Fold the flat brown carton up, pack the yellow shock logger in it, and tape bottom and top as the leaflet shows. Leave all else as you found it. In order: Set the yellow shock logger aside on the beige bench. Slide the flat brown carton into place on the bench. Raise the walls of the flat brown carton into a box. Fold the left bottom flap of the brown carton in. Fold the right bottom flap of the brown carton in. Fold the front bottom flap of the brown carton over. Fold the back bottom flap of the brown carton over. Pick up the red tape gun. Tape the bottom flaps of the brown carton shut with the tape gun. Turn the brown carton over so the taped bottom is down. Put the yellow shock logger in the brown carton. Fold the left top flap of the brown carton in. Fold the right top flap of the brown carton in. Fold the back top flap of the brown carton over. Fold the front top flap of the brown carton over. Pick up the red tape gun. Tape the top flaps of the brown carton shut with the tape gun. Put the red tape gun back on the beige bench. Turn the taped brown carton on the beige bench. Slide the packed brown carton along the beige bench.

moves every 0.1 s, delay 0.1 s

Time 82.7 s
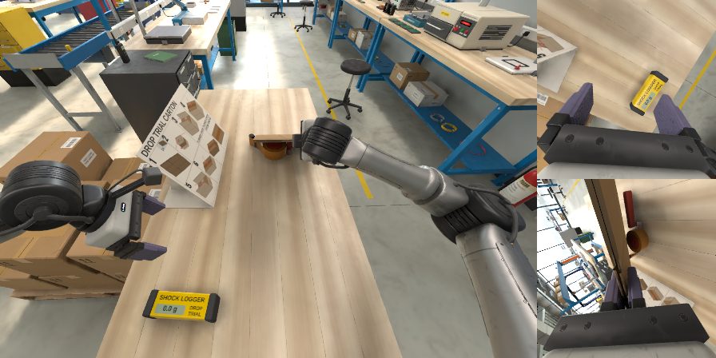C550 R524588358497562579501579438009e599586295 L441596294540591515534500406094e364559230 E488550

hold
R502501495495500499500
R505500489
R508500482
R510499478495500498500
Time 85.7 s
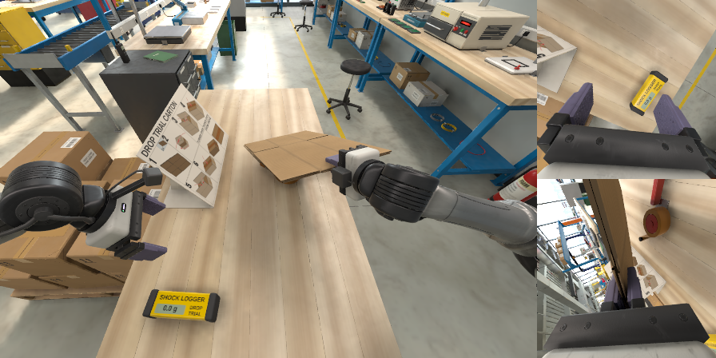C550 R536583331472547583515588455008e627584276 L441596293540591515534500406094e364559230 E488550

R502503498502480500500
R503505498502481501500
R504506497502481501500
R506506498502482501500
R507507498502483501500
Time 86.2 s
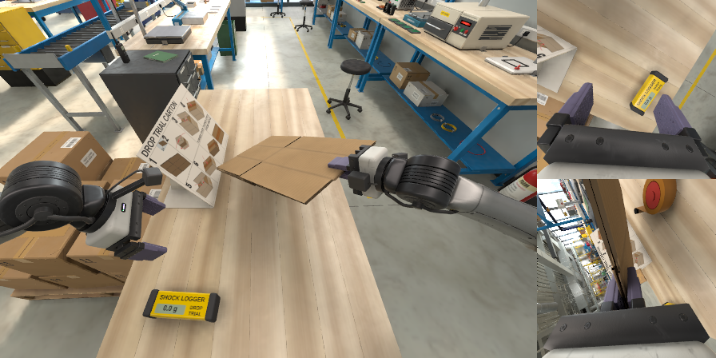C550 R537586330438546564532589467008e637582265 L441596294540591515534500406094e364559230 E488550

R508509498502484502500
R508510498502485502500
R510511498502486502500
R511512498502486503500
R512514498502487503500
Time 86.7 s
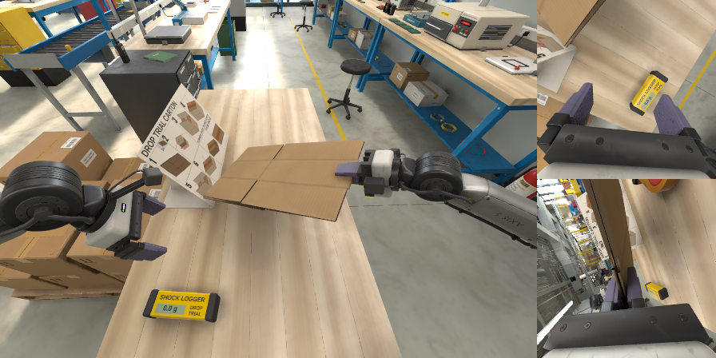C550 R541591328420542542537591480008e641581258 L441596294540591515534500406094e364559230 E488550

R512516498502488503500
R513517497502489504500
R513518497502489505500
R514520497502490505500e502508494
R515521498501491505500e501507496
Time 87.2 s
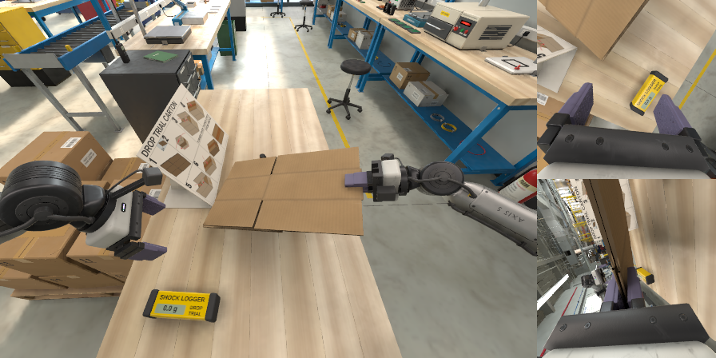C550 R547598327410537524535593490008e643586254 L441596294540591515534500406094e364559230 E488550

R517523498501491505500e500508497
R518524498501492506500
R518526498501493507500
R519529498501494507500
R520530498501495507500
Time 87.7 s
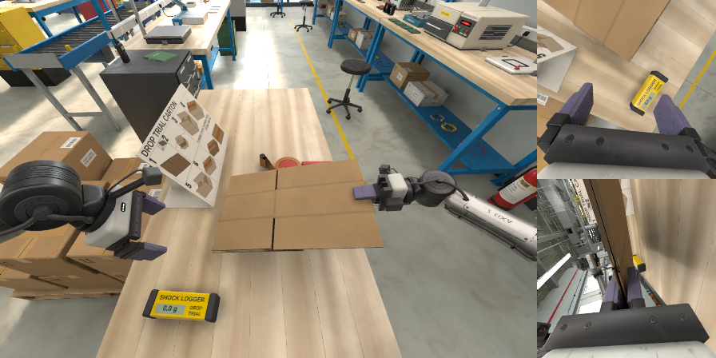C550 R557612326404526507525597498008e643590252 L441596294540591515534500406094e364559230 E488550

R521531498500496507500
R521533498500496508500
R522535498500497508500
R523538498500498508500
R523538499500499509500
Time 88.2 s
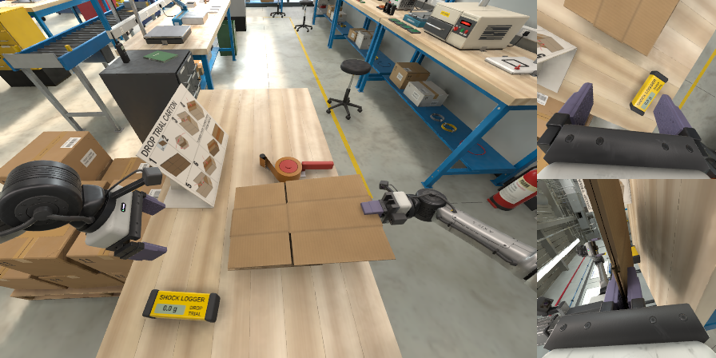C550 R568628324401513499513599501008e641600251 L441596294540591515534500406094e364559230 E488550

R519532499500499508500
R513524499499500505500
R507518500499500503500
R502515500
R499513500
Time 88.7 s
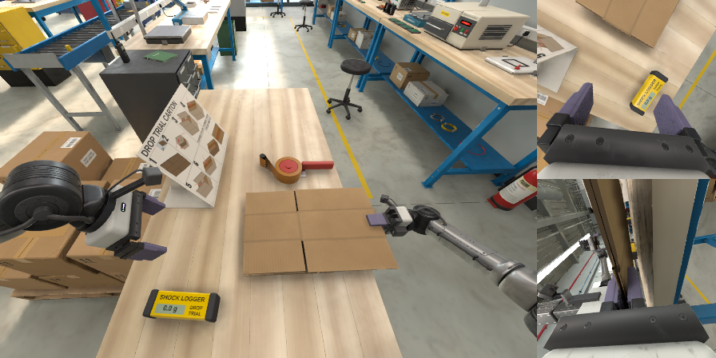C550 R578645324400501497501600500008e636610252 L441596294540591515534500406094e364559230 E488550

R499512500
R500513500
R500512500500500500532
R500507501
R500502501500500501500
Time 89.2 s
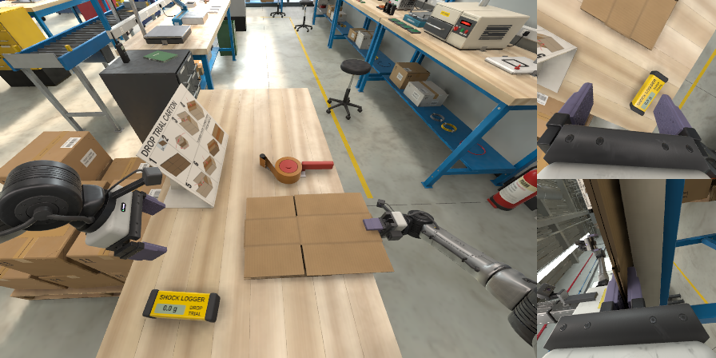C550 R578653323400501497501600500008e633614253 L441596294540591515534500406094e364559230 E488550

hold
hold
hold
hold
hold
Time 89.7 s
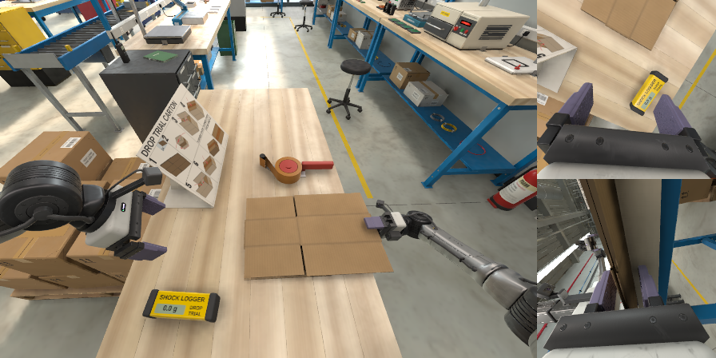C550 R578653324400500497500600500040e632615254 L441596294540591515534500406094e364559230 E488550

hold
hold
R518500500
R535500501
R543500502500499500500
R540499502500499499460
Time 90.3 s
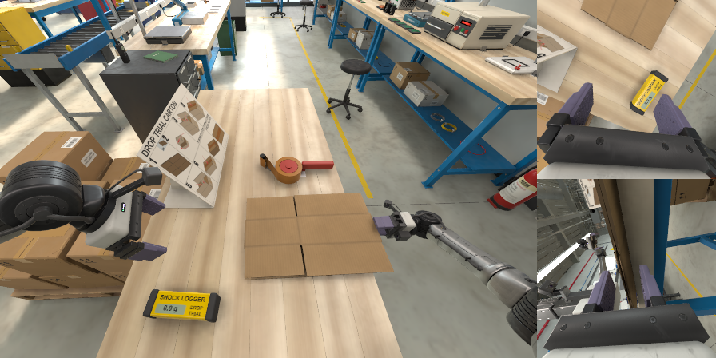C550 R586653324400500497500600500040e633614254 L441596294540591515534500406094e364559230 E488550

R527493501501501494500
R514485501503504487500
R508484501506506477500
R507485501508508470500
R507486501508508467500
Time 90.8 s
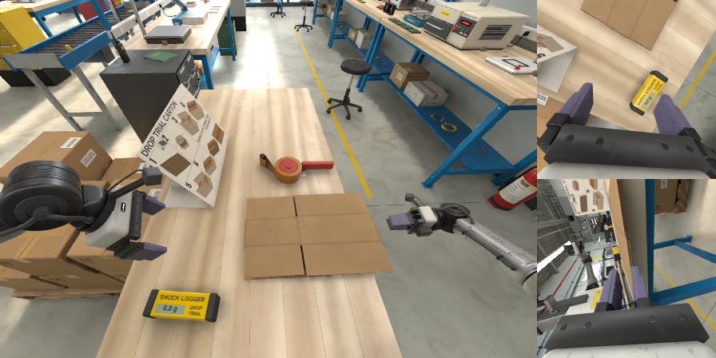C550 R599648325403526503526596505013e640604250 L441596294540591515534500406094e364559230 E488550

R505486501508508466500
R503485500507507465500
R502485499507506465500
R499487499506505467500
R495490499505504468500
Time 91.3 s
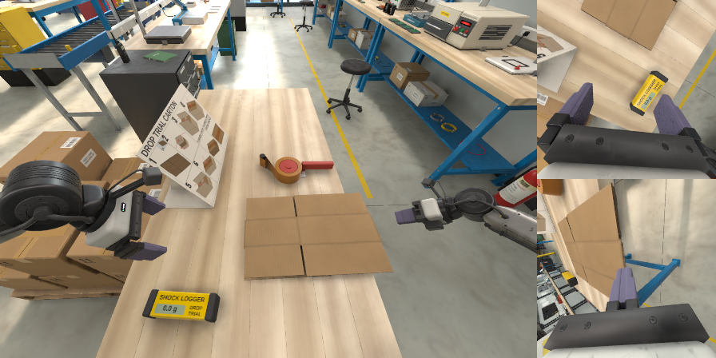C550 R601640325439577521579560510000e650580241 L441596294540591515534500406094e364559230 E488550

R492498499504504468500
R491506499504504468500
R492511500504504472500
R494513501503504477500
R497517501501502486500
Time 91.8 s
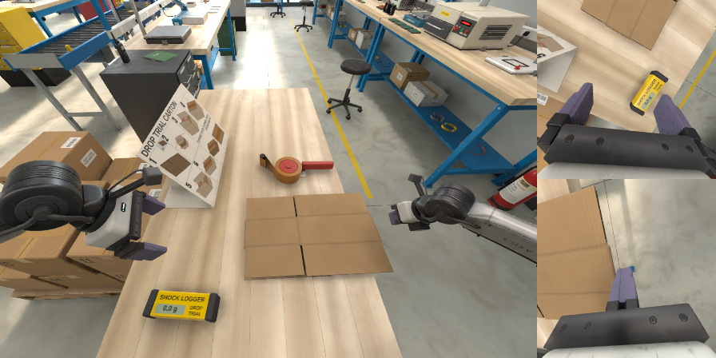C550 R597641324490595530599509506000e648581244 L441596294540591515534500406094e364559230 E488550

R499520500500501494500
R501523499
R501524499
R500517500
R500507500
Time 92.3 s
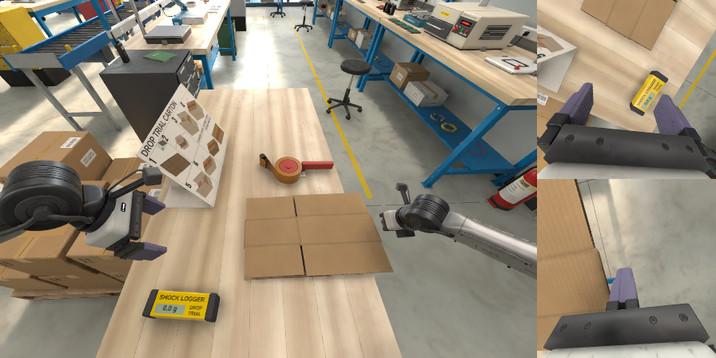C550 R596653324499595531600500504000e646589247 L441596294540591515534500406094e364559230 E488550

hold
hold
R499500500 L500501501500499500460
R493500500 L502507506498492501460
R487500500e497502506 L504514512496485503460
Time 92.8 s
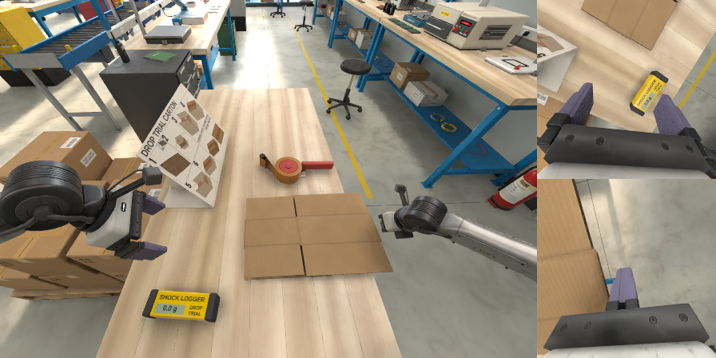C550 R596654324499595531600500504000e645589248 L441596294539591515536500407094e364559230 E488550

R482500500 L505519516496480503500
R479499500 L506521518496477503500
R477500499 L506525519496474504500
R476500499 L506526520496473504460
R476500499 L507527521497472503460
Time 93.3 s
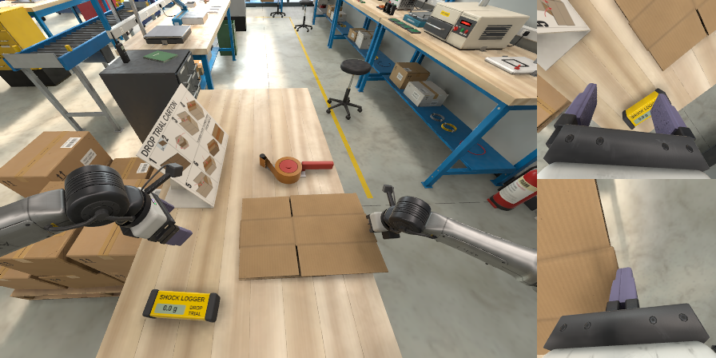C550 R585654324499595531600500504000e642593252 L444608303526594521571497429079e369559239 E488550

R477500499 L506527521498471503460e518501523
R477500499 L506527520500471502460
R477500499 L506527518501471502460
R477500499 L505526516501473502460
R479498500 L504524514501476501462
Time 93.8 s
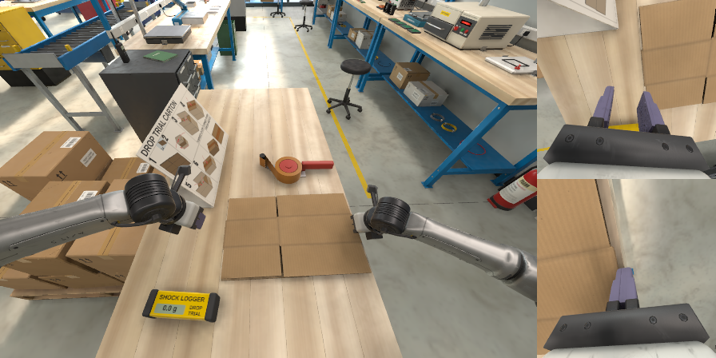C550 R572653323499595531600500504000e637599258 L447622314508596528597499476034e379561251 E488550

R493488500 L503521510502479501500
R507479500 L502518507502483501500
R509484500 L502510503501491500500
R504494500 L501503501
R499500500
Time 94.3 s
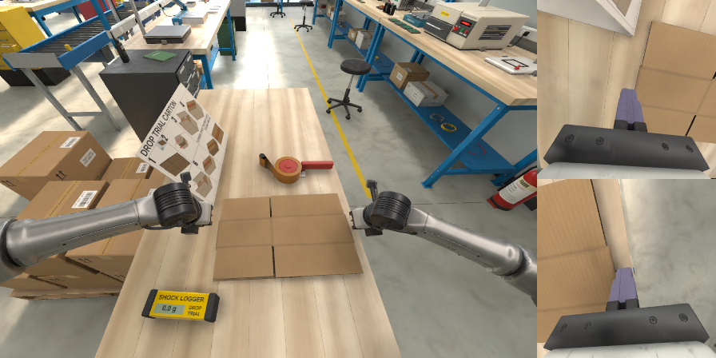C550 R571647323499595531600500504000e636599260 L449631318499595531600500505000e384566258 E488550

hold
hold
hold
R501501500 L501500500
hold
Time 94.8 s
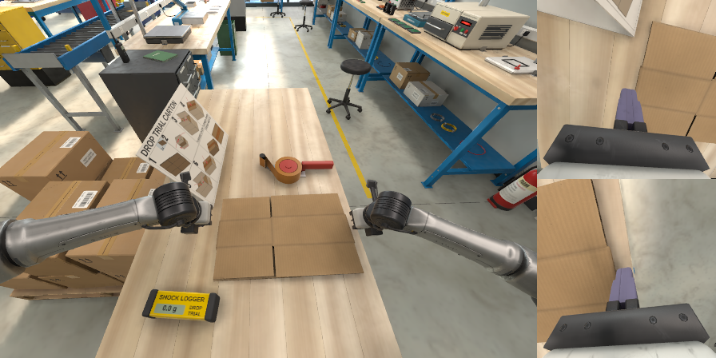C550 R571647323499595531600500504000e636599260 L448631318499595531600500504000e385566258 E488550

hold
hold
R502501499500499500500 L503516499
R503504499 L505533498500499500500e506515506
R503508499 L506540497
R502512500 L505537498
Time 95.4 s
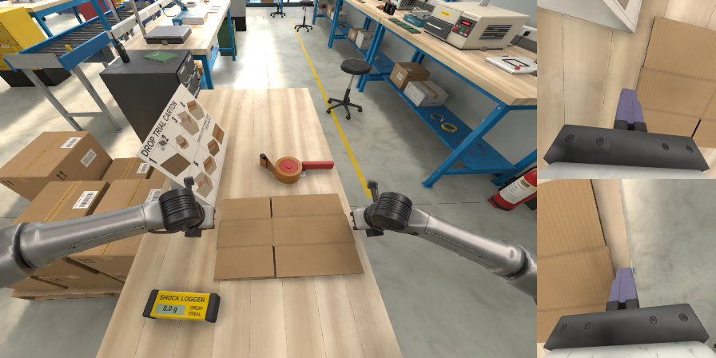C550 R572648323499595531600500505000e637599259 L449636318498595531600500505000e386570259 E488550

R500514500 L503528499
R499513500 L500519500
R499508500 L500514500
R500503500 L500513500
L500508500
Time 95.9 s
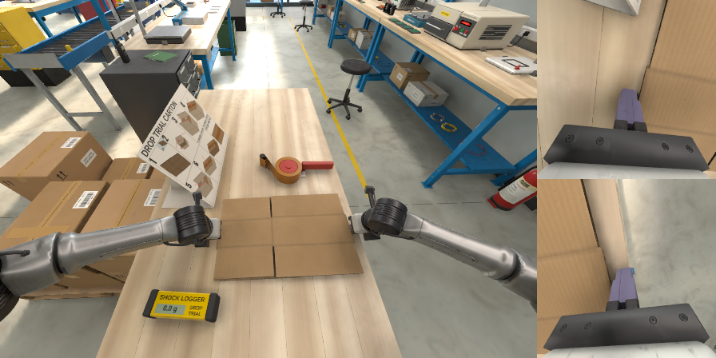C550 R572654323499595531600500505000e636601258 L451652317498595531600500505000e388578261 E488550

hold
L500502500
hold
R499502500 L501501500
R495501500 L505500500
R491500500 L509499500
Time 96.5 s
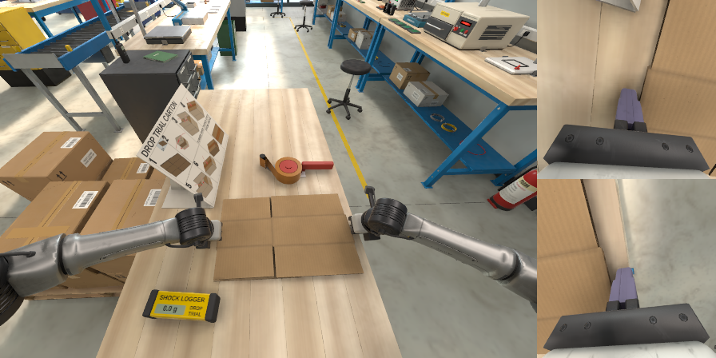C550 R572654323499595530600500505000e636601258 L451654317498595531600500505000e389580261 E488550

R489500500 L510499500
R491499500 L506499501
R495498500 L503499501
R498495500
R498486500498500500500 L503500500498500499500
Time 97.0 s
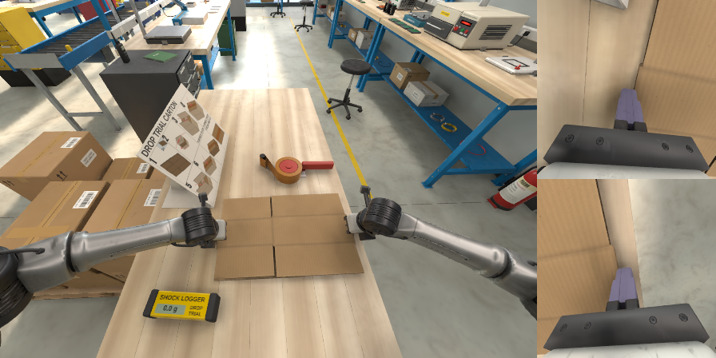C550 R569653323499595531600499505000e634603260 L454654318498595531600501505000e391580262 E488550

R497477500496500500500 L504500501496500499500e505496504
R496470501495499500500 L505500502494500499500
R494467501494499501500 L507500503494501499500
R490465500493500501500 L510501503493501499500
R487464500492500501500 L513501503493500497500
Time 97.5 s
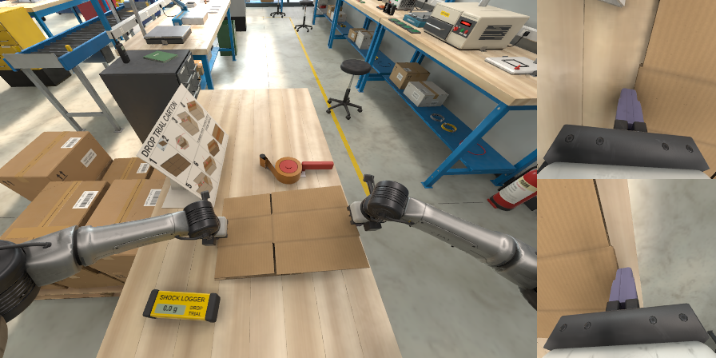C550 R568640323500597523600499504000e634599263 L455654318498597522600501505000e393579264 E488550

R483465501492499501500 L518500504493501492500
R481468501492499501500 L523500504493503486500
R481471501492500501500 L521499504493503479500
R478476500491500501500e482490523 L523498504494502473500
R477481500491500500500e482485523 L524498504494502470500
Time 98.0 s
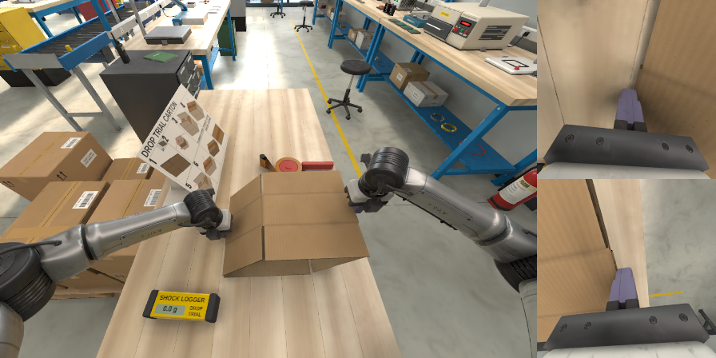C550 R560622324500600509600499504000e626596273 L462655320519598509598481503000e395583265 E488550

R478485499492499501500e483486520 L528497504495502469500
R479489500495500506500e490489512 L526498503497501470500
R479492501498500513500e498495503 L523497503500501471500
R482492500498500521500 L519493503501500475500
R485489500498500527500 L516489503501500479500
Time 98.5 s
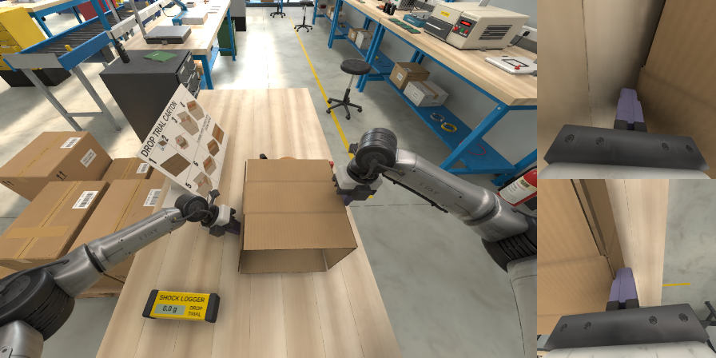C550 R549614325487599500599513504000e620590281 L474653322566575502575434502000e394599259 E488550

R487485501499500531500 L515483503501500480500
R488482501499500534500e515516480 L514479503501500479500
R490480501499500535500e514518479 L511477502501500479500
R491481501498501535500e513515480 L509477500500500479500
R491482503494502534500 L509478497496499478500
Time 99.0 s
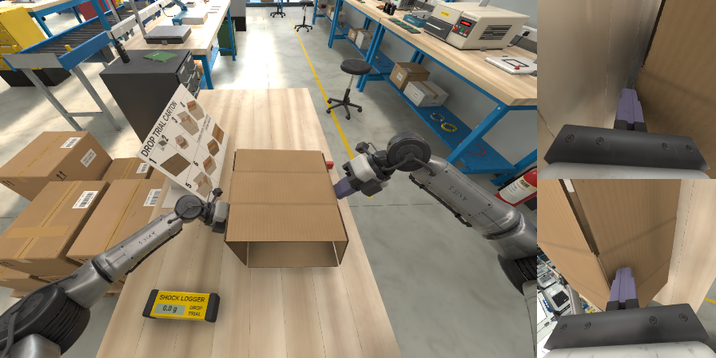C550 R542605325433574498574567502000e627596272 L481643323590544503544410501000e395611255 E488550

R492484505489502533500 L510479494491498478500
R493486508483503531500 L508480489485498480500
R494488511478505529500 L507480485479497481500
R495492513473507526500 L506480482474496484500
R497497513468508522500 L506480480470496487500
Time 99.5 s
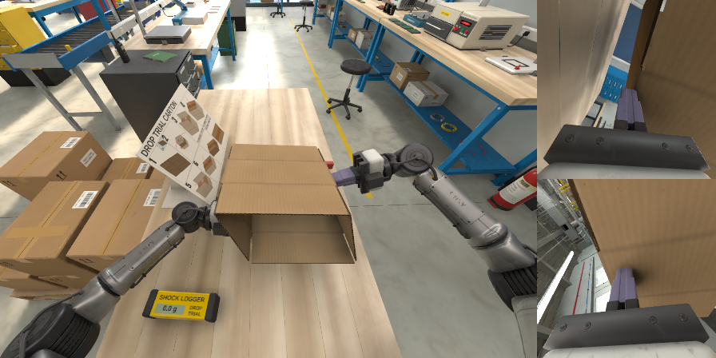C550 R539597329403524491525593474000e627607267 L485631318600509501508404528000e396621249 E488550

R497503514465508515500 L506480479466497492500
R497509514464506508500 L506481480464499496500
R496514513463504503500 L505481484464500498500
R496518511463502500500 L505482487464500499500
R497523507464500499500 L505485490464500499500
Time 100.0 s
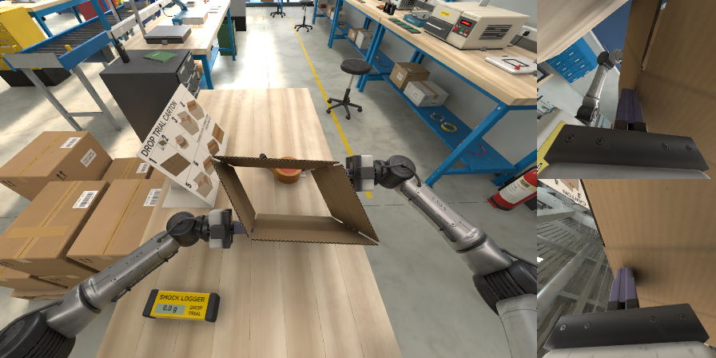C550 R538601336400500497503558419000e624613267 L488621308600500504497441581000e389617245 E488550

R497526505466500499500 L504489493465500499500
R497528502470500499500 L504493496469500499500
R497527501475500499500 L504497499475500499500
R496523499482500499500 L506503502483500499500
R496518497490500499500 L507507504490501499500
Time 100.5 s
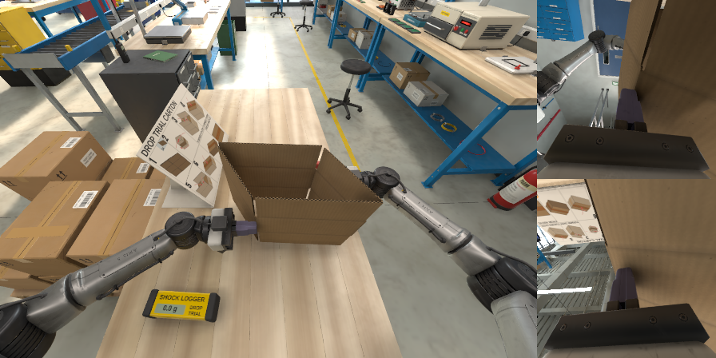C550 R536615338400500497503506400000e622614268 L491617305600500504496494600000e385608248 E488550

R497514497496500500500 L505509504
R498509498 L503508503499500500500
R498504499
L501502501
hold
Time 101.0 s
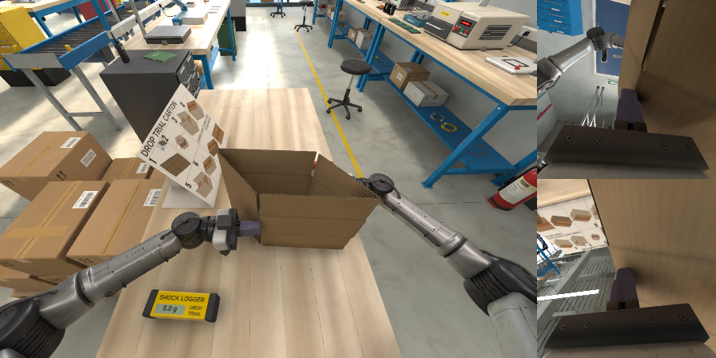C550 R535620337400500497503500400000e621616267 L492620306600500503497500600000e387609249 E488550

hold
R505500503 L493501494
R510500506 L486500490
R512499507 L482499489
R512499506 L481499491
R514499505 L481499494
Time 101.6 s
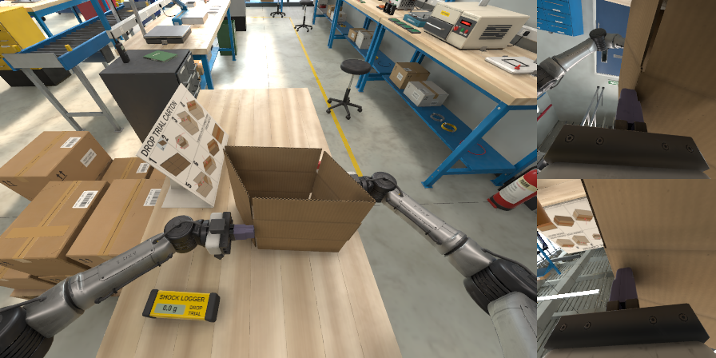C550 R538620339400500497503500400000e621615268 L488620303600500503497500600000e383609246 E488550

R516499502 L480500496
R522500501 L477500497
R527500501502500499540 L475500498501500501540
R523498501512499497500 L477495500505499504540
R518494500524499495500 L480488501510499509540
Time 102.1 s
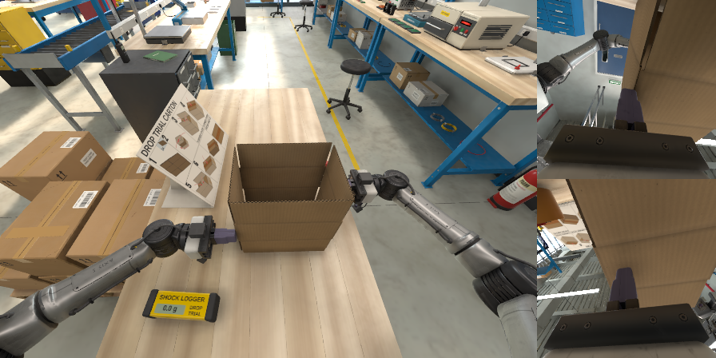C550 R549620341400501497503501400000e624613266 L476620301600501504496500600000e376607239 E488550

R516490499536498493500 L483481504516499515540
R518488498543496491500 L485476507521499520540
R518486497545494490500 L487471509524501523540
R516484496545492490500 L488469512524503525540
R515482495544490491500 L490469516524504526540
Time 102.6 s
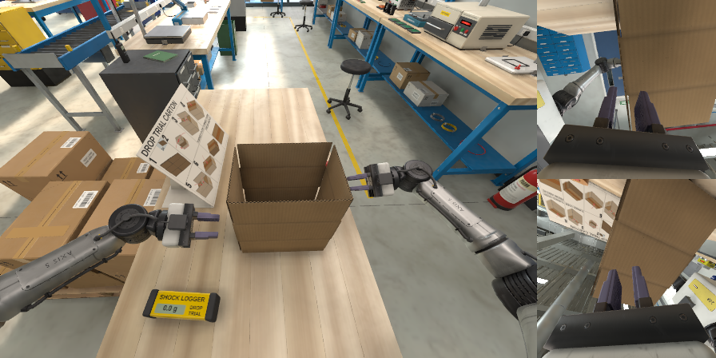C550 R559615340402517497513561422025e630608263 L467609304596528509500467594035e369588238 E488550

R513481494544488491500 L493469518523506527540
R511481493543486490500 L497470520521509527540
R510480493542485490500 L499470521520511527533e518451519
R509479492542483491500 L502471523519512528500
R507480491541481491500 L504472524518513528500
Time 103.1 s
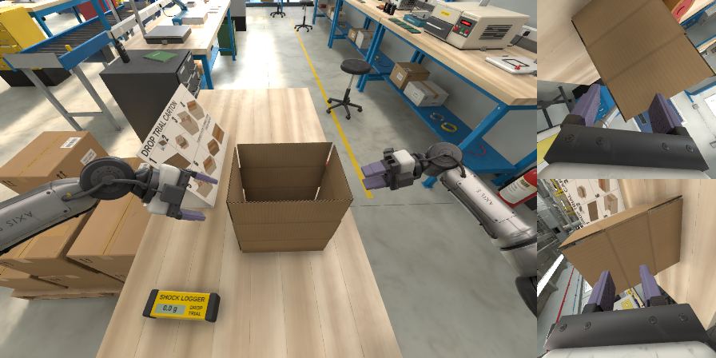C550 R565606337407536497536593488040e634602261 L463594312577562517532441574075e374561246 E488550

R505480491540479491500 L507473524515515528500
R503479492540477490500 L510475524513517529500
R500479492539476490500 L514477525511518529500
R497479491537474491500 L517480525509518529500
R492481491535473491500 L522486522507519529500
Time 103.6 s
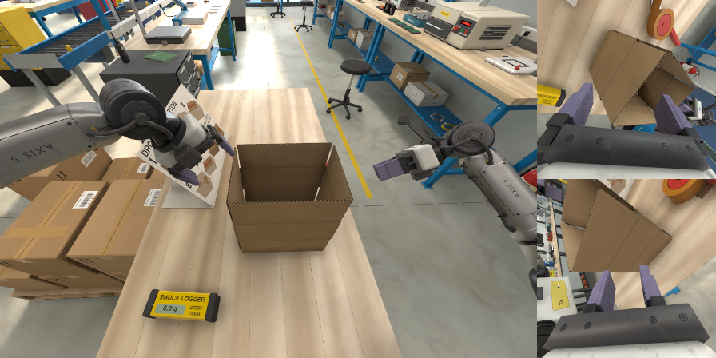C550 R568594332418557498537557574040e635597262 L468579327538590523582456537094e393541258 E488550

R489484492532474491500 L523491518505518527500
R492491495520483494500 L516496511502511517500
R497498498507494498500
L500501499500501500500
R500500500
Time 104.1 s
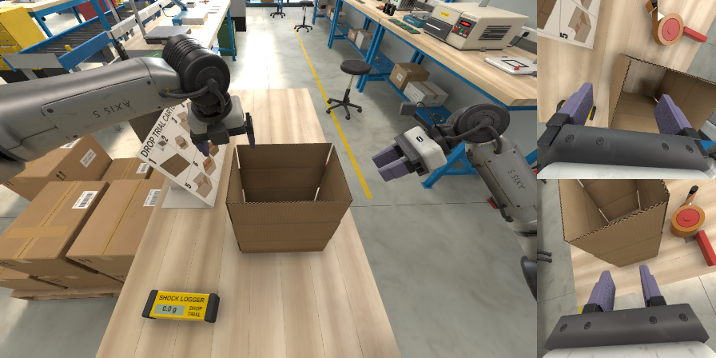C550 R564587328427568498509514599040e632596267 L476574335508597524599489512094e414532266 E488550

hold
R500499500501499500500 L503501501500501501500
R495499499507493498500 L508502502500505507500
R490499499513487496500 L513504503500508512500
R493499500510490497500 L510502503500506509500
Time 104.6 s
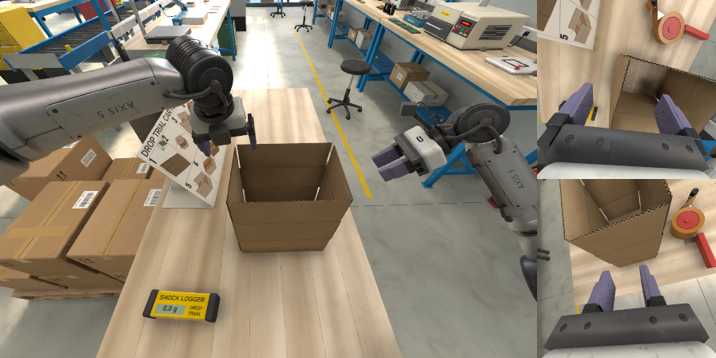C550 R564587328427568498508512599040e632596267 L476574335507597524599490510094e416532267 E488550

R498500500504497499500 L504501501
R500500499 L500500500
R500500499500500500500
R498500500 L501502500
R488505500500500505500 L505514501
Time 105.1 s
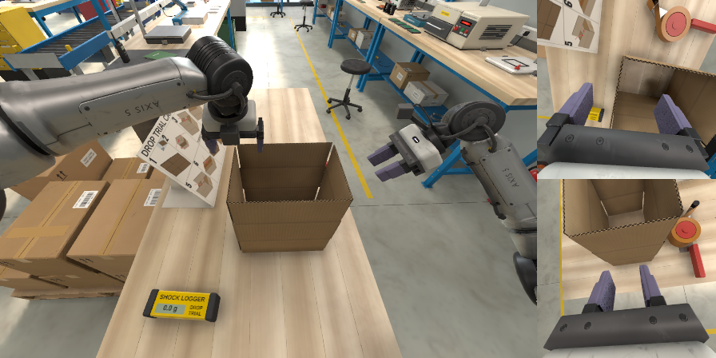C550 R562587328429571498497500600040e630596269 L480575336499597524600500503094e421531268 E488550

R476510499500500510500 L508528501
R471513498499501511500 L510535500
R471511499499501511500e489522501 L511532500
R475505499500500507500 L513519501
R478499499 L516505501501501500500
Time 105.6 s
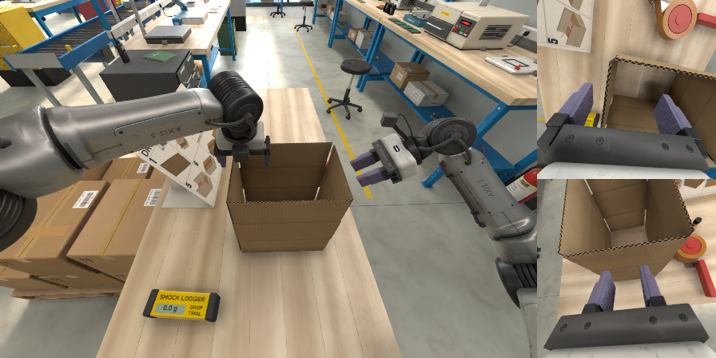C550 R550591328420559498498500600040e627604269 L484588336499597524600500503094e423537271 E488550

R479499500 L518499501e515497502
R478502500 L518500501500500500500e516498503
R476507499 L518501501e516500503
R475511499 L518503500
R479513499 L519506500
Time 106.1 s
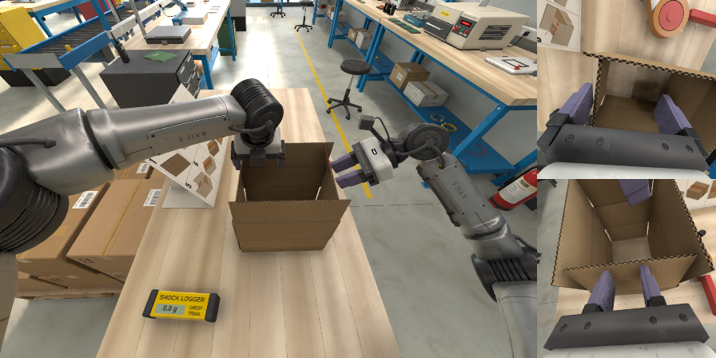C550 R538592328418558498498500600040e621607274 L493590336499597524600501503094e431537273 E488550

R485512499 L519508500
R489513499 L519511500
R491514498 L518513500
R492515498 L516515500
R494514498 L515516500
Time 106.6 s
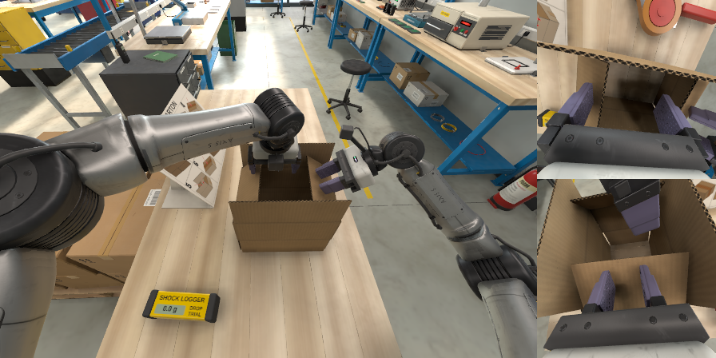C550 R531598327418558499498499600040e617611275 L502594337498597524600501503094e439540275 E488550

R496513499 L513517500
R497512499 L511518499
R497510499 L509518499
R498508499 L507518499
L504514500
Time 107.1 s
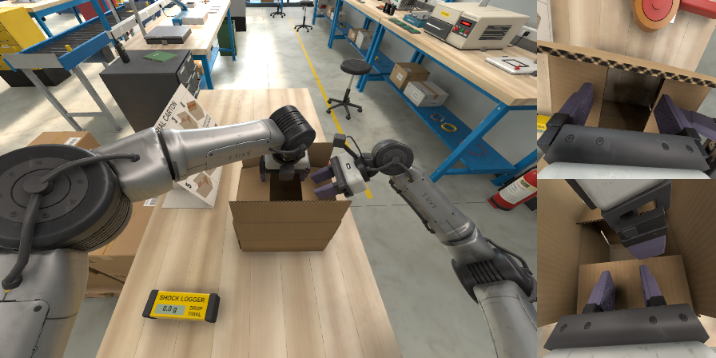C550 R528603327418557498497499600040e616613274 L508603337498597524600501503094e444545277 E488550

R504502499 L502509500
R520496498500500503500 L501505500
R538489495500500507500
R547483488499500516500
R543481481499500523500
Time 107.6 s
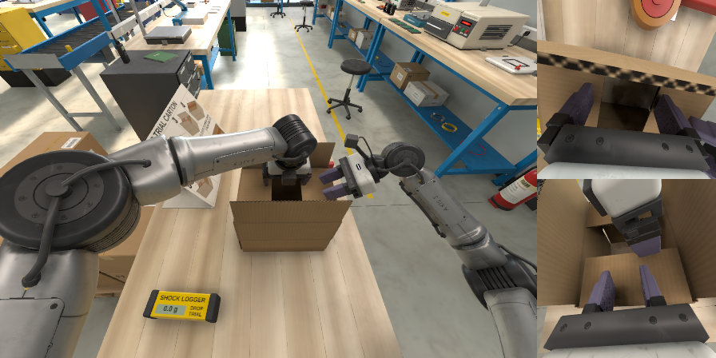C550 R536602326415553498498500600040e622613269 L509607337499597524600501503094e445547278 E488550

R527483473499500517500
R511484466
R499485464
R491489467
R481495476
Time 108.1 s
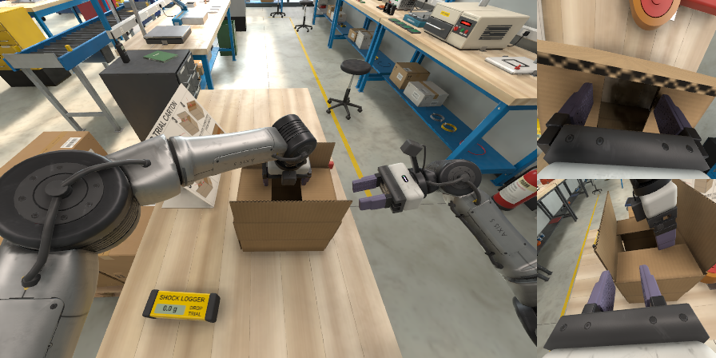C550 R548592311406533498498500600040e635612252 L509607337499597524600500503094e445547278 E488550

R474500486
R468503494
R468505498500500501460
R480504499
R493502499500500500500
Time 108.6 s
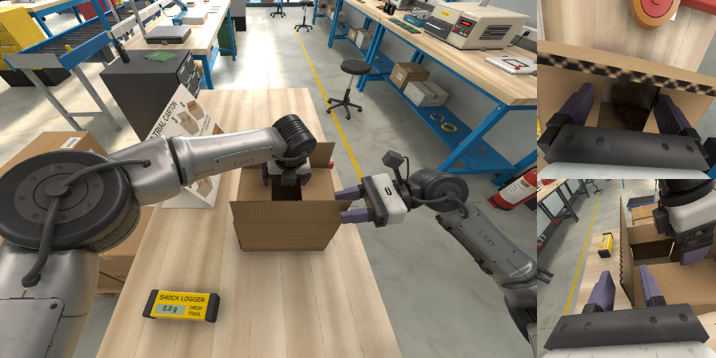C550 R534592304406533498498500600040e631614256 L509607337499597524600500503094e445547278 E488550

hold
hold
hold
hold
hold
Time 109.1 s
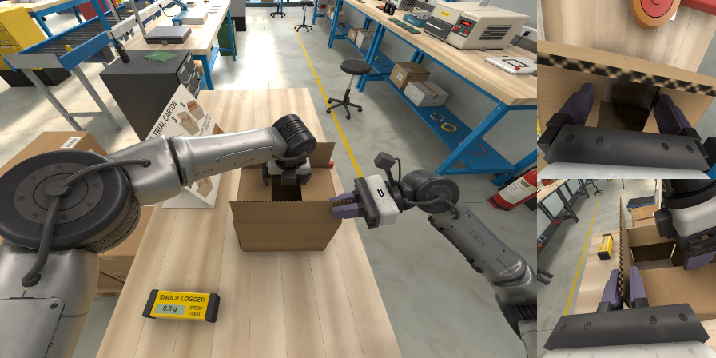C550 R532593304406533498498500600013e630615257 L509607337499597524600500503094e445547278 E488550

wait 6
R499501499
hold
hold
R499501504490499500500
R499502509481499499500
